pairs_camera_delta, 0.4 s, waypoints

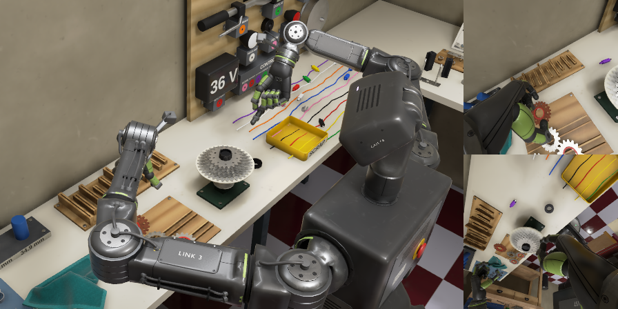R 59 -130 1465, -62 62 -49, 18 71 68, 0, tips 33 78 95, 28 110 122, 5 41 64, -10 37 59, -22 37 54. L -209 72 1361, 28 73 63, 75 25 -62, 30, tips 16 -16 107, 16 -78 108, 6 -43 75, -10 -40 66, -21 -39 60. Base. Camera 1067, 5 -77 -63

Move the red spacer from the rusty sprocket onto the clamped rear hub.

R: position x=+0 y=+0 z=+0 thumb thumb_x=+0 thumb_y=+0 thumb_z=+0 index index_x=+0 index_y=+0 index_z=+0 middle middle_x=+0 middle_y=-1 middle_z=+0 ring ring_x=+0 ring_y=+0 ring_z=+1 little little_x=+0 little_y=+0 little_z=+0 | L: position x=-26 y=+24 z=+4 rotation rx=+1.0 ry=+2.3 rz=+16.8 thumb thumb_x=+0 thumb_y=+0 thumb_z=+0 index index_x=+0 index_y=+0 index_z=-1 middle middle_x=+0 middle_y=+0 middle_z=+0 ring ring_x=+0 ring_y=+0 ring_z=+0 little little_x=+0 little_y=+0 little_z=+0 | base forward=+0 left=+0 turn_left=+0.0
